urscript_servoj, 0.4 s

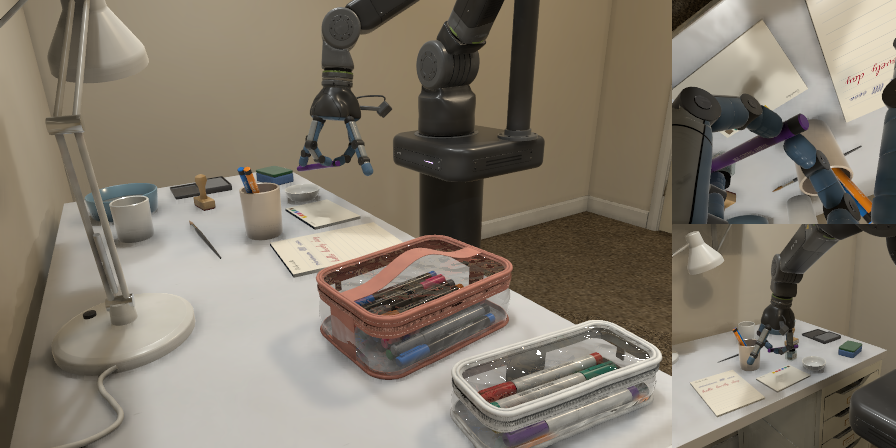R joints -89 43 -82 122 -121 -54 141, 427 166 114, 17 7 -98, 95 25 19, 8, tips 0 -13 132, 101 0 140, 0 11 131, -93 0 144. Camera 807 1006 329, -39 -86 -34, -90 43 -6
servoj([-1.5608, 0.7576, -1.4247, 2.1326, -2.1041, -0.9436, 2.4681])
rq_move(241)
set_thumb([0.000, -0.013, 0.132])
set_index([0.101, 0.000, 0.140])
set_middle([0.000, 0.011, 0.131])
set_ring([-0.093, 0.000, 0.144])

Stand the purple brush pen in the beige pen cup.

servoj([-1.5860, 0.7514, -1.4466, 2.1437, -2.1055, -0.9301, 2.4684])
rq_move(255)
set_thumb([0.000, -0.010, 0.130])
set_middle([0.000, 0.008, 0.129])
